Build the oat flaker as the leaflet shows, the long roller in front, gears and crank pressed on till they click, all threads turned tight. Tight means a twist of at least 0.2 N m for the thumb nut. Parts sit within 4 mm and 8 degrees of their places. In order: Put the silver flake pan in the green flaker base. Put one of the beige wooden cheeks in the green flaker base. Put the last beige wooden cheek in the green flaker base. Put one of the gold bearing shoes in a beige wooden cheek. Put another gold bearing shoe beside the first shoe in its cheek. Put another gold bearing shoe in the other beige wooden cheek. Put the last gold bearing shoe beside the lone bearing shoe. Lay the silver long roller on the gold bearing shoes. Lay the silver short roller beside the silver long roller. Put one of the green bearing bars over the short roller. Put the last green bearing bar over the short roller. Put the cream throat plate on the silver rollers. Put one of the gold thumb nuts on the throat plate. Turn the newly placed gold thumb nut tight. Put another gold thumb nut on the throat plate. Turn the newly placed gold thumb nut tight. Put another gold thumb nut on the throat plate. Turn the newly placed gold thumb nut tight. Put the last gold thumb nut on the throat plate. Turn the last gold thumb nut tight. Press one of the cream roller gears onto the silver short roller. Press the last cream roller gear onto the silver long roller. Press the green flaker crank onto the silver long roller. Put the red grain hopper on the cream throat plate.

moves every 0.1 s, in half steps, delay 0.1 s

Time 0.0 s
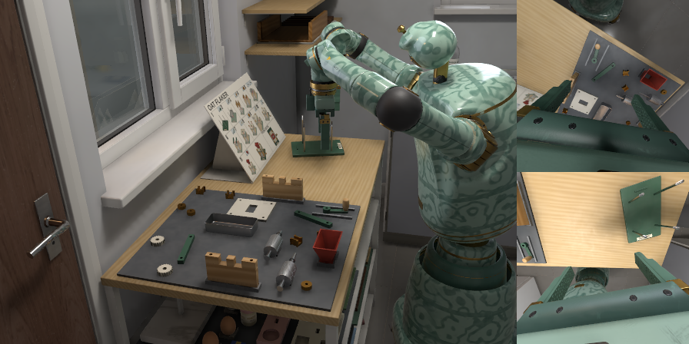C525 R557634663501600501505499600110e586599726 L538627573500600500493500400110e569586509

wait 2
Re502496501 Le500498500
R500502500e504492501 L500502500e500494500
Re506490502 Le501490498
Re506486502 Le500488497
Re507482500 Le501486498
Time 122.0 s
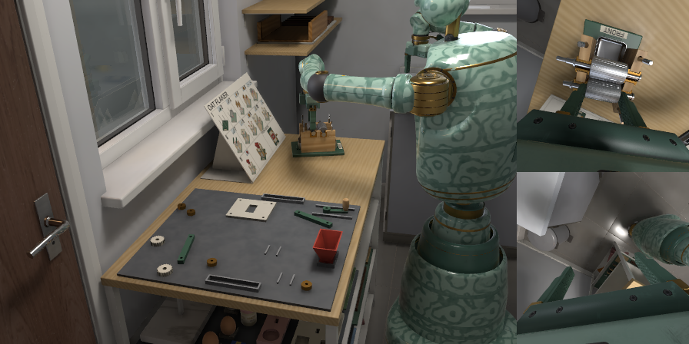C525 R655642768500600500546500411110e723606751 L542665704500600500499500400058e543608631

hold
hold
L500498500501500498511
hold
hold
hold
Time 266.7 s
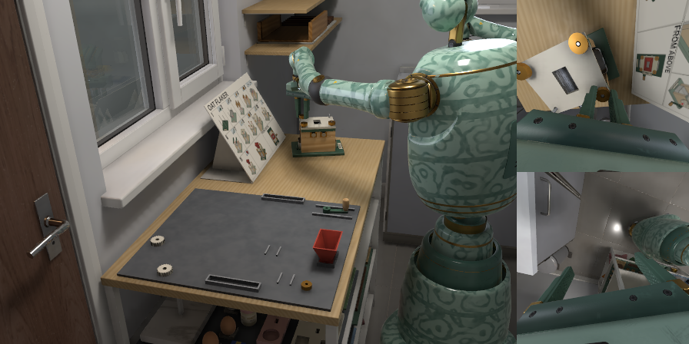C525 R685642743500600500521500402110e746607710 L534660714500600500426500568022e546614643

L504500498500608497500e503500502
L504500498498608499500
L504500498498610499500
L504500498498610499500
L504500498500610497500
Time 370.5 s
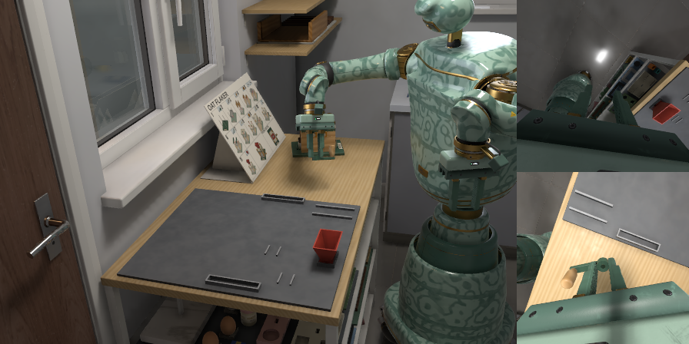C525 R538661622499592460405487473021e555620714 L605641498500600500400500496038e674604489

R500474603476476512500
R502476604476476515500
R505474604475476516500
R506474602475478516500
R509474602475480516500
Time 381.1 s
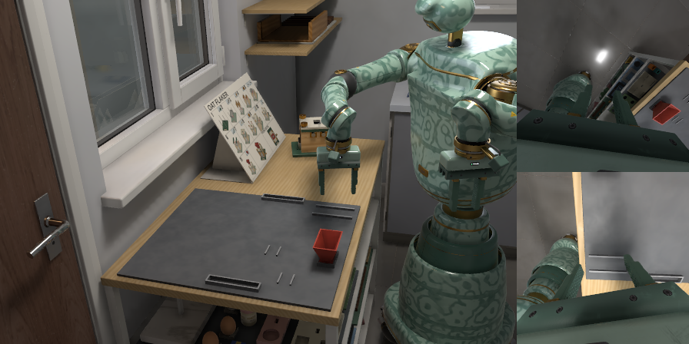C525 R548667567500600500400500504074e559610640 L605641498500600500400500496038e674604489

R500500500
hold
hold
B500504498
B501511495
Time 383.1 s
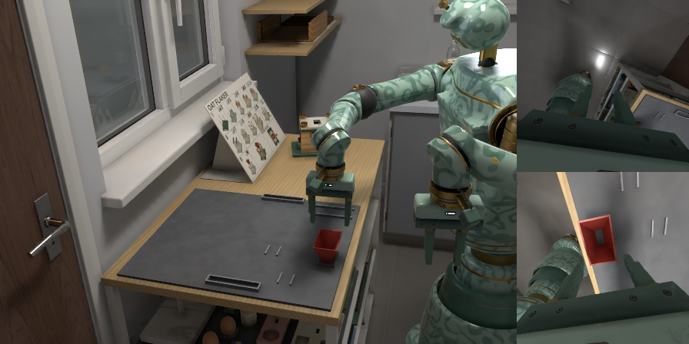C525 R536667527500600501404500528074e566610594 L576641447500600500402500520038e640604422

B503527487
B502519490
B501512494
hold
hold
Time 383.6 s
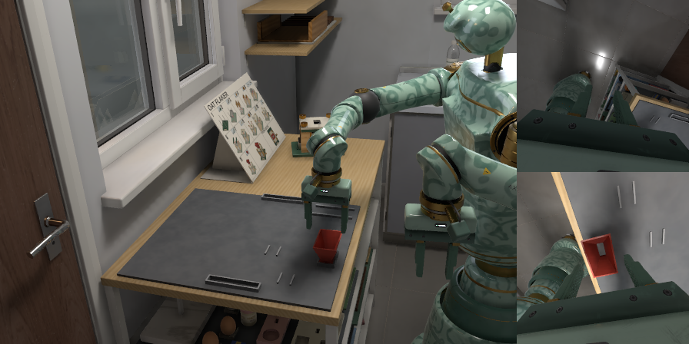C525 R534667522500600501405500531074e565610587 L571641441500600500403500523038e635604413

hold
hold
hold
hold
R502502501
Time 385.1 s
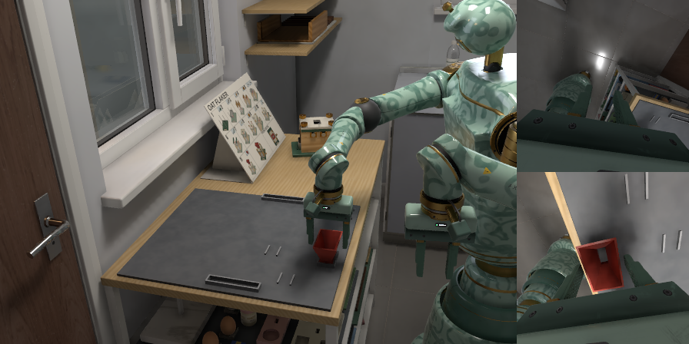C525 R535678522500600501405500530074e566617587 L571641441500600500403500523038e635604414

R500498500500500500460
R500500500500500500460
R500500500500500500490
R500496500500500500490
R500474503499500502490
R501452508
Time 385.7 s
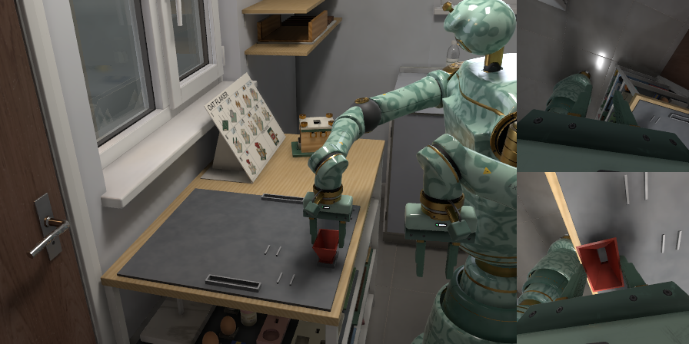C525 R535676522500600500405500530056e566615588 L571641441500600500403500523038e635604414

R506444532500498500500
R507444560501496498500
R506458585501496498500
R507472598501494498500
R510480603501494498500
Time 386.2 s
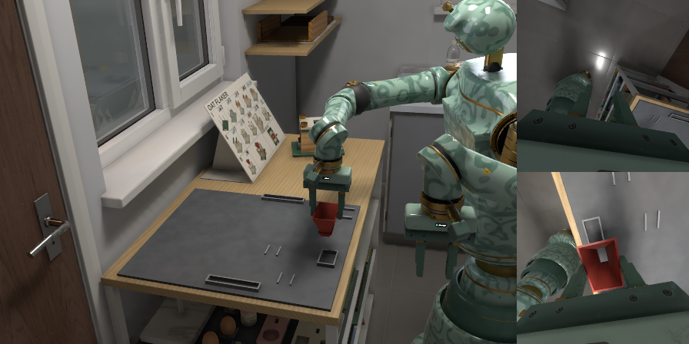C525 R536664537499600500404499528056e562609602 L571641441500600500403500523038e635604414

R511482606501496498500
R509484607501496498500
R509484607501494498500
R508486606501494498500
R509486607501494498500
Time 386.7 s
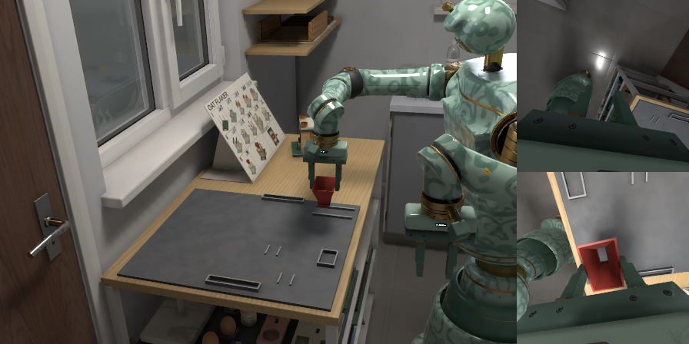C525 R538660566500600500403500522056e563606631 L571641441500600500403500523038e635604414

R511484606501496498500
R509484607501496498500
R508486606501494498500
R508486606501494498500
R509484607501494498500
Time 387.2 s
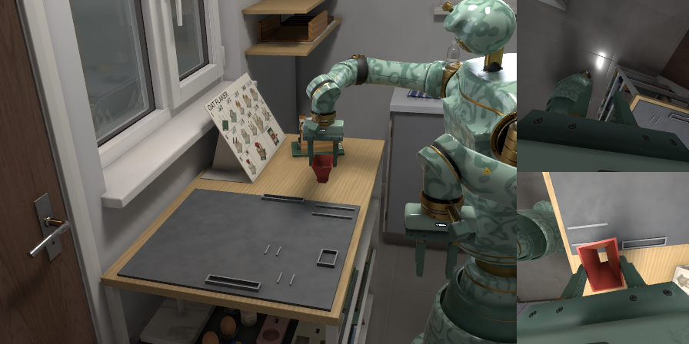C525 R540656594500600500402500518056e574603655 L571641441500600500403500523038e635604414

R511486606
R509486607501496498500
R509484604503494500500
R509484607502494501500
R511486606500496500500
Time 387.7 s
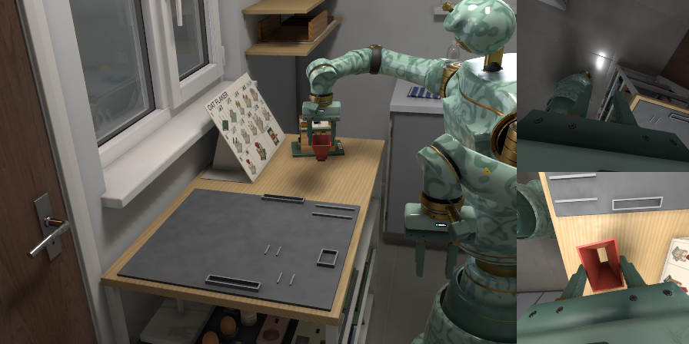C525 R542652623501600500401501513056e591599674 L571641441500600500403500523038e635604414

R509486604501496498500
R509484604501494498500
R511484606501494498500
R509484604502496501500
R509484607502496501500
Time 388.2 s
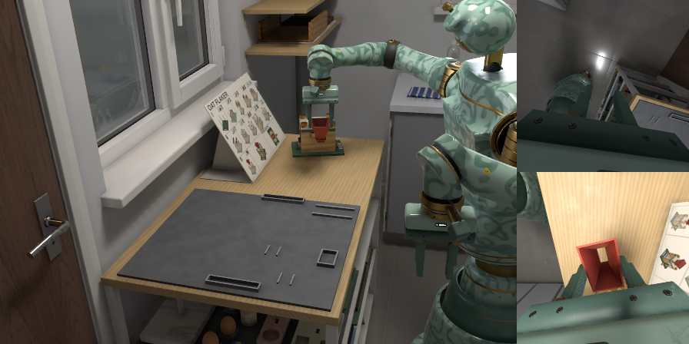C525 R544648652501600500400501508056e607598684 L571641441500600500403500523038e635604414

R509486607501494498500
R509486604501494498500
R509486604503496500500
R509484604502496501500
R509486604502496501500
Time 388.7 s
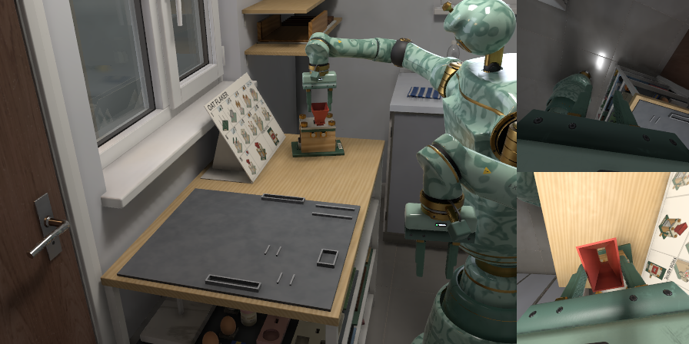C525 R547644681501600500400501503056e617598687 L571641441500600500403500523038e635604414

R509494602501496498500
R508504589501496498500
R504520558502496501500
R502530524
R500522507
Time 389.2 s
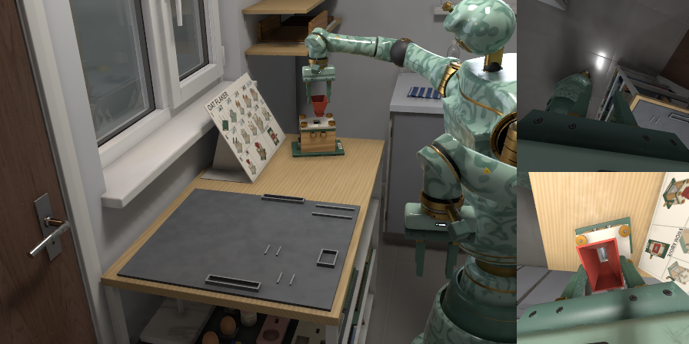C525 R548646702502600500400502499056e618598688 L571641441500600500403500523038e635604414

hold
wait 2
R500500500
R497504500
R497508500500502500500
R497510500
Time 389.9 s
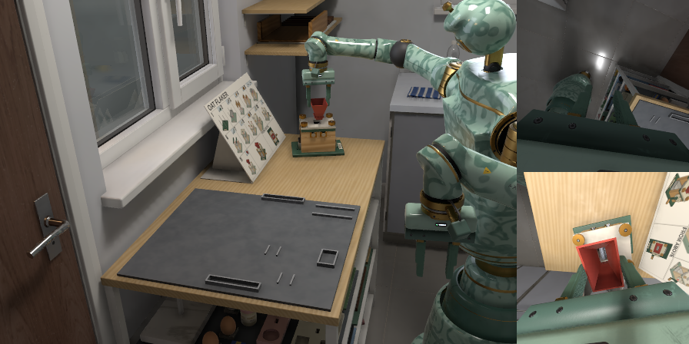C525 R548648703501600501400501499056e618599688 L571641441500600500403500523038e635604414

R497510500502502501500
R497510500
R497508500
R500510500
R500510500
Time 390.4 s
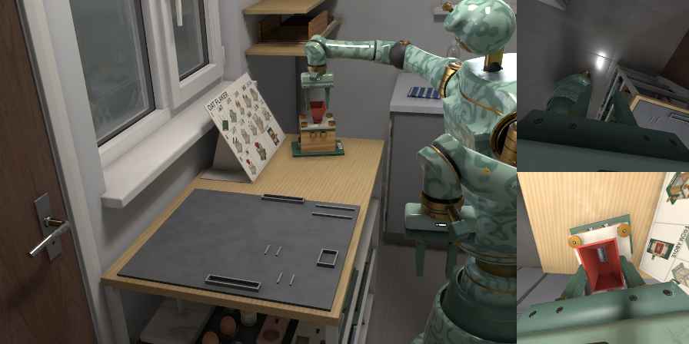C525 R547651703501600501400501501056e617600688 L571641441500600500403500523038e635604414

R502510501500502500500
hold
hold
hold
R501500498500500500517
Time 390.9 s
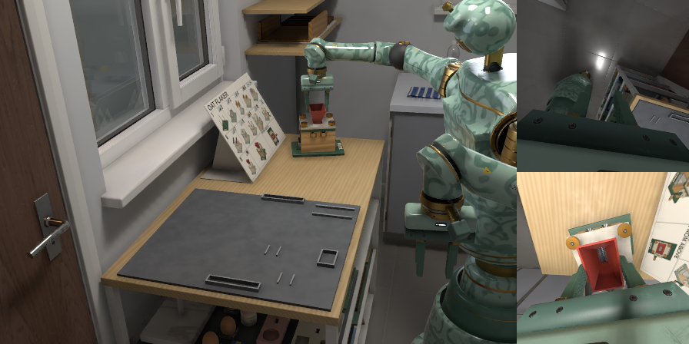C525 R547653703501600501400501502056e617601688 L571641441500600500403500523038e635604414

R501498498
R500478500
R504458495
R520454480
R538456463
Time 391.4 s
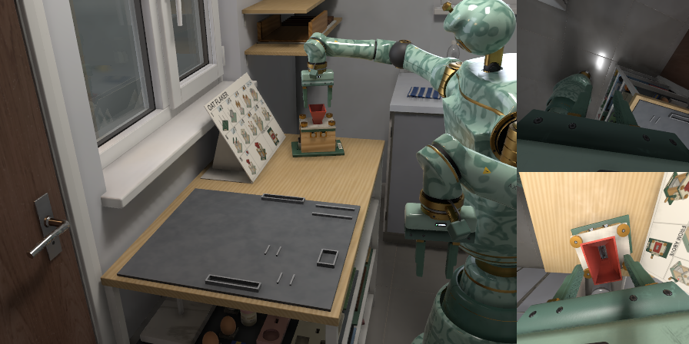C525 R547647702501600501400501501073e618600688 L571641441500600500403500523038e635604414

R556464449
R566472439
R567478435
R564480438
R554484448
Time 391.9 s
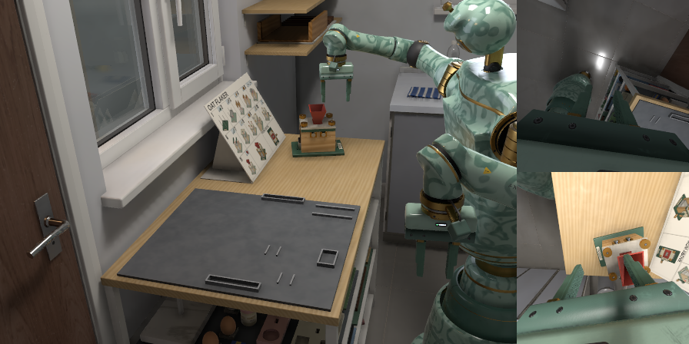C525 R563639687500600502400500501073e632601690 L571641441500600500403500523038e635604414

R539490462
R520496480
R506498495
hold
hold
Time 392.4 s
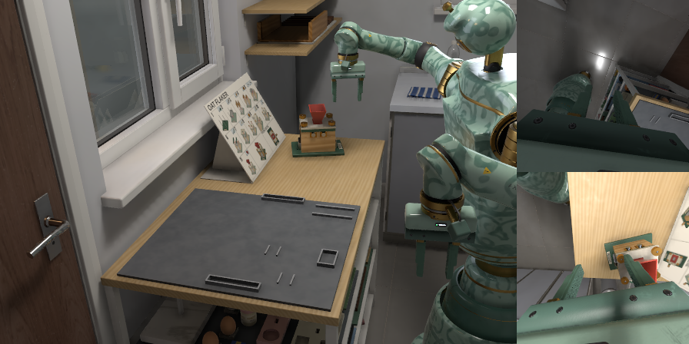C525 R570637680501600501400501501073e638603691 L571641441500600500403500523038e635604414

hold
hold
hold
hold
hold
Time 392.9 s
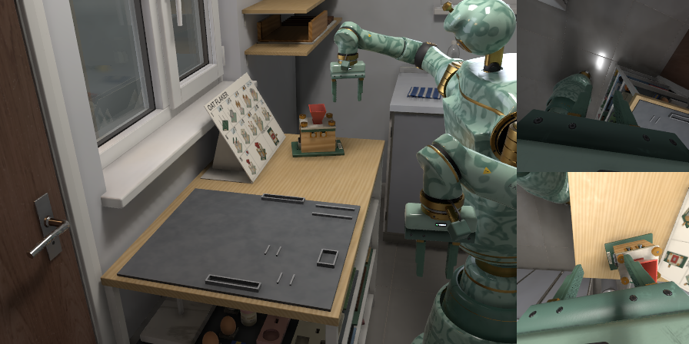C525 R570637680501600501400501501073e638603691 L571641441500600500403500523038e635604414

hold
hold
hold
hold
hold
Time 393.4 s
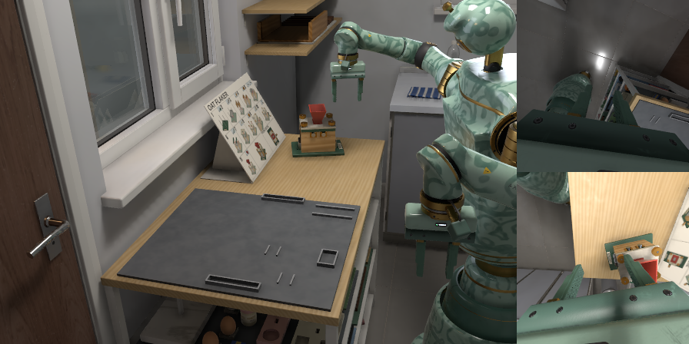C525 R570637680501600501400501501073e638603691 L571641441500600500403500523038e635604414

done
